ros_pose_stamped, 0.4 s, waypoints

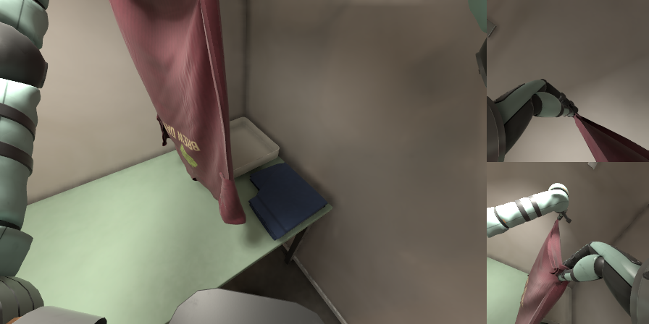R 400 118 733, 7 39 -92, 85 46 26, 0, tips 11 34 106, 19 44 106, 6 47 107. L 657 439 733, 41 39 -83, -73 -40 -55, 0, tips 10 -40 104, 18 -38 104, 3 -43 107. Base. Camera 81 14 728, 68 11 -73, 16 -99 0
right_pose: {position: {x: 0.4001, y: 0.1178, z: 0.7329}, orientation: {x: -0.482, y: -0.853, z: -0.191, w: 0.068}}
right_gripper: {position: 0.0000}
right_thumb: {thumb_x: 0.0113, thumb_y: 0.0336, thumb_z: 0.1058}
right_index: {index_x: 0.0187, index_y: 0.0444, index_z: 0.1061}
right_middle: {middle_x: 0.0060, middle_y: 0.0465, middle_z: 0.1067}
left_pose: {position: {x: 0.6575, y: 0.4390, z: 0.7330}, orientation: {x: -0.833, y: 0.470, z: -0.085, w: 0.280}}
left_gripper: {position: 0.0000}
left_thumb: {thumb_x: 0.0099, thumb_y: -0.0400, thumb_z: 0.1042}
left_index: {index_x: 0.0181, index_y: -0.0381, index_z: 0.1041}
left_middle: {middle_x: 0.0034, middle_y: -0.0427, middle_z: 0.1067}
base: {forward: 0.0000, left: 0.0000, turn_left: 0.000}

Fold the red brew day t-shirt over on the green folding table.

right_pose: {position: {x: 0.3998, y: 0.1184, z: 0.7331}, orientation: {x: -0.482, y: -0.853, z: -0.190, w: 0.067}}
right_thumb: {thumb_x: 0.0172, thumb_y: 0.0716, thumb_z: 0.0862}
right_index: {index_x: 0.0150, index_y: 0.0209, index_z: 0.0931}
right_middle: {middle_x: 0.0040, middle_y: 0.0314, middle_z: 0.0985}
left_pose: {position: {x: 0.6576, y: 0.4397, z: 0.7327}, orientation: {x: -0.833, y: 0.469, z: -0.085, w: 0.280}}
left_gripper: {position: 0.0003}
left_thumb: {thumb_x: 0.0169, thumb_y: -0.0723, thumb_z: 0.0860}
left_index: {index_x: 0.0144, index_y: -0.0194, index_z: 0.0932}
left_middle: {middle_x: 0.0044, middle_y: -0.0290, middle_z: 0.0987}
base: {forward: 0.0001, left: -0.0002, turn_left: 0.000}
